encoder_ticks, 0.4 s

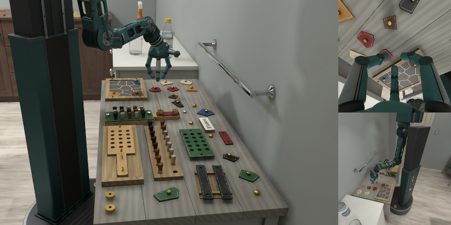R joints -84 2 96 -18 -62 -151, 149 371 88, 0 0 -100, -52 -85 0, 33, tips 0 -25 153, 21 12 153, -22 12 153. Torso joints 762. Base. Camera 821 -853 576, -40 81 -43, 89 46 5
1093,2072,3141,1845,1342,327,33,0,-25,153,21,12,153,-22,12,153,762,0,0,2048

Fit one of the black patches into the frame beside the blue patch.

1274,2077,3111,1797,1341,402,33,0,-25,153,22,13,153,-22,12,153,762,0,0,2048
